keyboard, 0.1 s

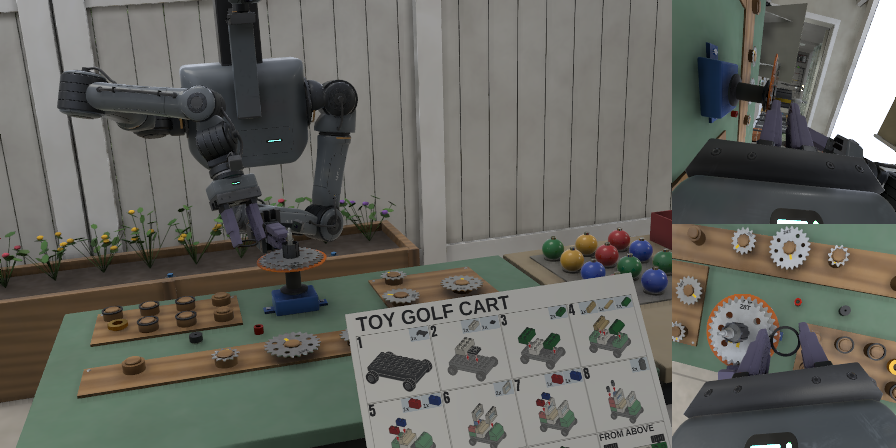R -203 417 1381, 27 88 -39, -83 0 -56, 41. L -143 457 1481, 41 0 -91, 0 -100 0, 12. Base. Camera 581, -2 28 96, 100 6 0

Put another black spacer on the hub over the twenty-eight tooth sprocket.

R> d12 r11 w4 e1 x10 L> d12 r2 w8 i1 e1 z36
